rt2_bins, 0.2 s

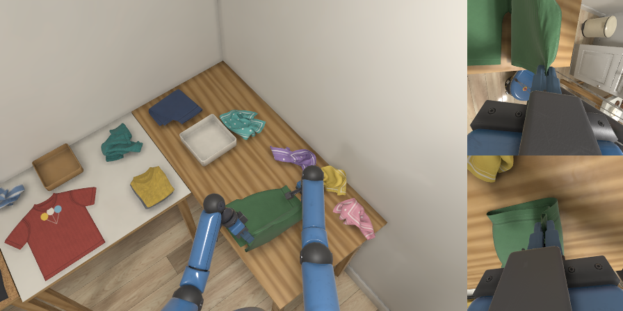R 700 -261 904, 0 0 -100, -82 -57 0, 8. L 522 -31 972, -24 -52 -82, -75 -44 50, 4. Base. Camera 21 -51 2378, 52 5 -85, 2 -100 -5

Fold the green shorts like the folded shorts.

0 123 124 129 128 128 128 243 123 124 127 127 127 130 238 133 133 127
